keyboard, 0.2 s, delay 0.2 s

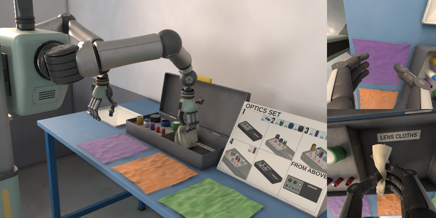R 114 543 1437, -1 100 0, 65 1 -76, 1, tips 0 -7 142, 23 10 145, 0 12 146, -23 9 145. L -271 511 1510, 0 100 0, 76 0 65, 58, tips 0 39 145, 23 -37 146, 0 -37 147, -23 -37 147. Base. Camera 647, 1 30 95, 100 -2 0

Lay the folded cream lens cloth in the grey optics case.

R> d7 f8 s9 i1 j1 x1
